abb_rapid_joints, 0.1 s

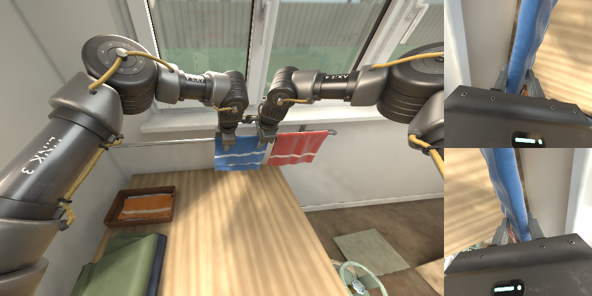R joints 115 14 -117 84 -61 7 63, 667 -128 357, 37 6 -93, 92 14 38, 36. L joints 116 -6 -119 74 -66 11 89, 646 14 354, 38 5 -93, -91 -14 -38, 35. Torso joints 797. Base. Head 3 39. Camera 137 5 744, 78 4 -63, 5 -100 0
T_ROB_R: MoveAbsJ [115.0,14.1,-116.6,83.9,-61.5,6.8,63.0], vmax, fine, tool0;
T_ROB_R: g_MoveTo 36.4;
T_ROB_L: MoveAbsJ [116.0,-6.0,-118.8,73.7,-65.7,11.1,89.2], vmax, fine, tool0;
T_ROB_L: g_MoveTo 35.2;
Set_torso [797.3];
Set_base [0.0,0.0,0.0];
Set_head [2.9,39.0];

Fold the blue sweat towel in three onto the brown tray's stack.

T_ROB_R: MoveAbsJ [114.6,14.1,-116.7,84.0,-61.3,6.4,63.1], vmax, fine, tool0;
T_ROB_R: g_MoveTo 35.5;
T_ROB_L: MoveAbsJ [115.7,-6.1,-118.9,74.0,-65.6,10.7,89.4], vmax, fine, tool0;
T_ROB_L: g_MoveTo 34.6;
Set_base [-0.1,0.0,0.0];
